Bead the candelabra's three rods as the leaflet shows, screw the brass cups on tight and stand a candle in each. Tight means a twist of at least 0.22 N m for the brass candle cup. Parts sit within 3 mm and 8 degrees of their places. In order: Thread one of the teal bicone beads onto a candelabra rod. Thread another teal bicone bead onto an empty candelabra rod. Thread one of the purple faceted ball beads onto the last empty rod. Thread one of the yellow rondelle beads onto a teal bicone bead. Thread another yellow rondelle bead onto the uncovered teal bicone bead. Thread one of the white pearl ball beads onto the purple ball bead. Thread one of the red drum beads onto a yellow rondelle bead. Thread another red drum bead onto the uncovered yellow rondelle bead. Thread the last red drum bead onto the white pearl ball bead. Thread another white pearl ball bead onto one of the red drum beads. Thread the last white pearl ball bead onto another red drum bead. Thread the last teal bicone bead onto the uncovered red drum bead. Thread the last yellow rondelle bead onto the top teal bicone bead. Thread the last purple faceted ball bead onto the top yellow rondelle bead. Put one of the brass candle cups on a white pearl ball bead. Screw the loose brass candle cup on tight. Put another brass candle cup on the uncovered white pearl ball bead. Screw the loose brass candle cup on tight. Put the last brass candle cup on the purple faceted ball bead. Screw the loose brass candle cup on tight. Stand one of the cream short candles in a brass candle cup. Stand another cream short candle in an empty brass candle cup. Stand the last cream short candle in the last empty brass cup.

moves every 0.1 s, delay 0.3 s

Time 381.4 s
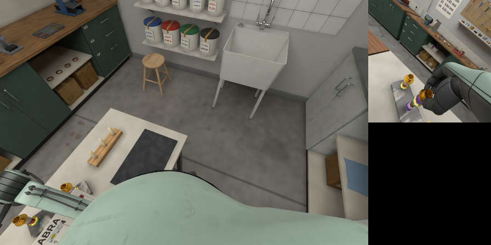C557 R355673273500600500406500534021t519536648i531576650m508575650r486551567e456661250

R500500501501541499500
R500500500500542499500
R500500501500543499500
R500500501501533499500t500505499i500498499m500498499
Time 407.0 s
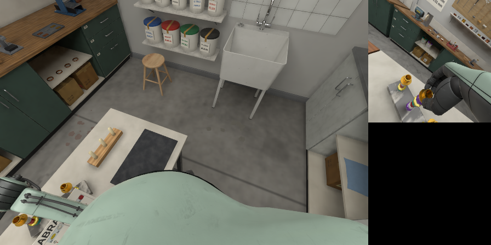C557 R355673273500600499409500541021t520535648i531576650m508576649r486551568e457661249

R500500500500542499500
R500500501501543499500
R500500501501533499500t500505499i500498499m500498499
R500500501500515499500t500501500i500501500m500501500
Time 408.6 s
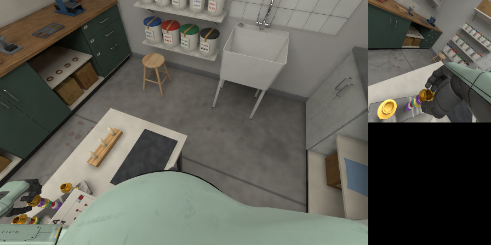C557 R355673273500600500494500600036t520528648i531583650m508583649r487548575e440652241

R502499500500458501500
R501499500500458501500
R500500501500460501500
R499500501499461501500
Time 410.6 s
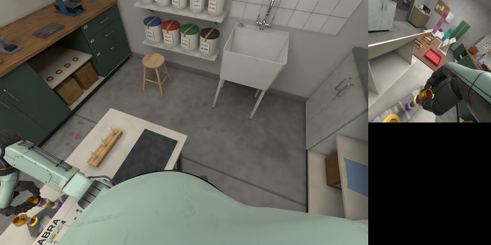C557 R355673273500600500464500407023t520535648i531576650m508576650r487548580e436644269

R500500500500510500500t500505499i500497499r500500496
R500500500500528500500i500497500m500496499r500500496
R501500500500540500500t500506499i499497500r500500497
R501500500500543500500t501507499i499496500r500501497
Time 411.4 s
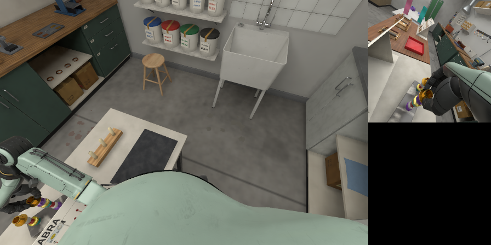C557 R355673273501600500417500445022t519535648i531576650m508576650r487549572e449655262

R501500500501539500500r500501498
R500500500501538500500
R500500500501538500500
R500500500500538499500
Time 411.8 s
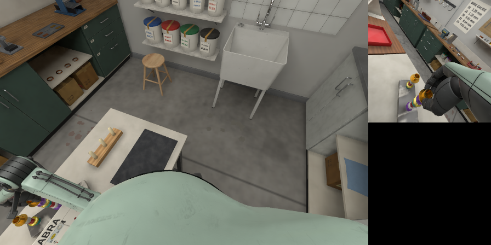C557 R355673273500600499400500497021t520535648i531576650m509576650r487550569e455659255

R500500500500538499500
R500500500501540500500
R500500500501541500500
R500500500500541499500
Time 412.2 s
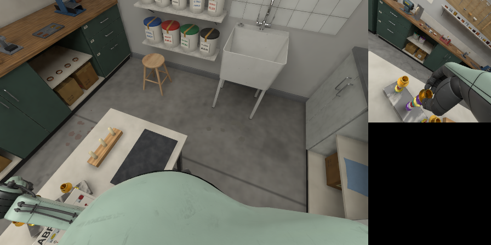C557 R355673273500600499416500554021t520535648i531576649m509576649r486551568e456660248

R500501500500542499500
R500500500501533499500t500504499i500498499m500498499r500501500
R501500501501516499500t501500500i500501500m500500501r500500501
Rt500499500m500501500r500499500
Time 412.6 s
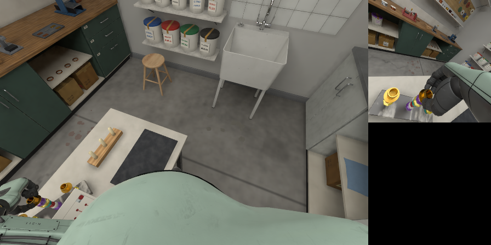C557 R355673273499600499464500593021t520535648i531575649m509575649r486551568e447656243

Ri500501500m500501500
R500500500500500500500i500501500m500501500r500500499
Rt500499500i500501500m500502500
Rt500496500i500504500m500505500
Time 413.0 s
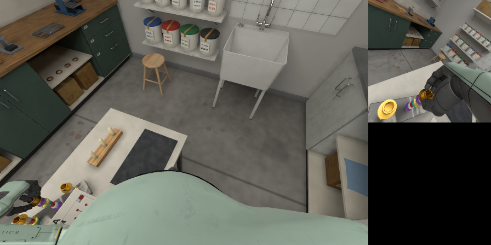C557 R355673273500600500494500600024t520533648i531577649m509576650r487550568e440652241

Rt500495500m500504500
Rt500497500i500504500m500504500r500499503
Rm500503500r500499506
Ri500502500r500499506
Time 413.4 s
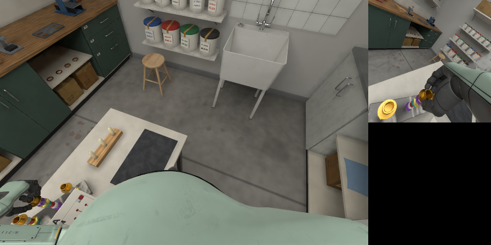C557 R355673273500600500494500600028t520531648i531578649m509579650r486550567e440652241

R500500500500490500500r500499507
R500500500499472500500r500499506
R501500500499460500500r500500505
R502499501500458501500
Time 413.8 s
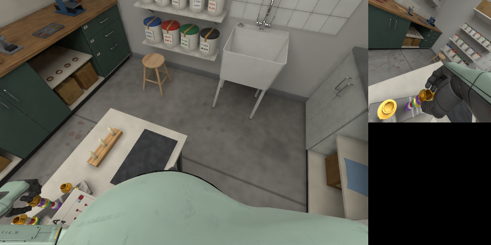C557 R355673273500600500492500600035t520528648i531583649m509583650r487549573e441653241

R501499501500458501500r500500501
R500500500500459501500
R499500500500461501500
R500500501499462501500
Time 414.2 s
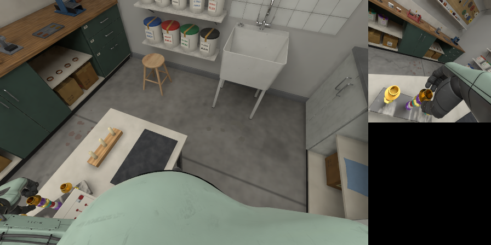C557 R355673273500600500444500583036t520528648i531583649m509583650r487549579e450658244

R501499501499461501500
R501500501499461500500
R500500501499461500500
R499499500499461500500
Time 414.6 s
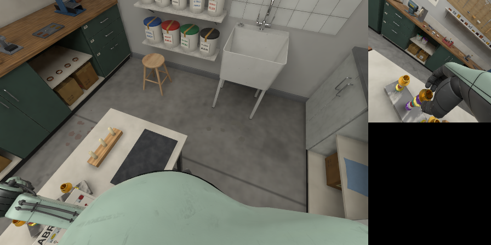C557 R355673273500600500404500529036t520528648i531583649m509583650r487548579e457661252

R499500500499460500500
R500500500499459500500
R500499501499457500500i500501500m500499500
R500499501499456500500t500503500i500497500m500496500
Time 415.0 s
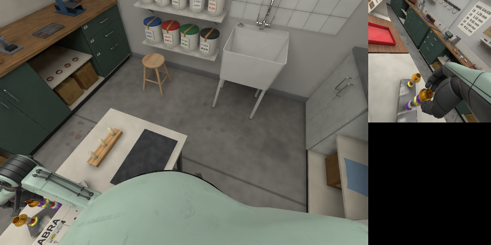C557 R355673273500600501405501469036t520528648i531583649m509583650r487548579e451656260

R500499500499457500500t500506500i500494500m500492500
R500499500499467500500t500509500i500491500m500495500
R500499500499485499500t500508500i500497500m500495500
R501499500500496499500t500498501i500497501m499500500
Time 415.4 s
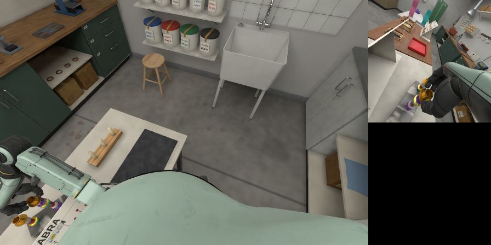C557 R355673273500600501437500422034t520529648i531583649m509582650r487548579e442650266

R501499500t500500499i499500500m499499500
Rt500504498i499497499m500497498r500500498
Rt500504499i499499499m500497499r500500496
R500500500500511500500i500498499
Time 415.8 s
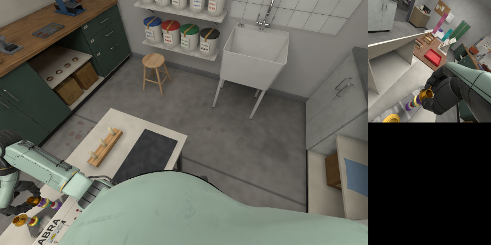C557 R355673273500600500464500407023t520535649i531577650m508577650r487548579e435644269

R500499500500528500500t500504499m500497499r500500496
R501499500500539500500t500505499r500500497
R501500500500543500500t501506499i499497500m500497499r500500497
R500500500500543500500t501507498i499496499m500496498r500501497
